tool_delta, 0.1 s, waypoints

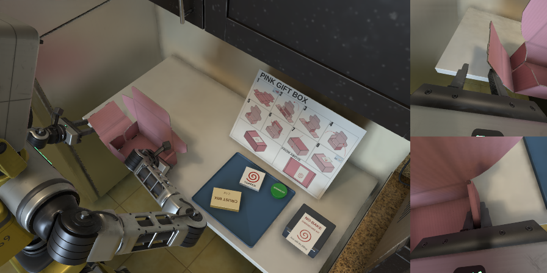R -141 1069 663, 37 82 43, 74 2 -67, 9. L -453 1031 820, 57 50 65, 75 0 -66, 46. Base. Camera 1904, 0 80 60, 100 0 0

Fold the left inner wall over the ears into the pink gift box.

R499501501500502497491 L535548481497504502500 B500500500
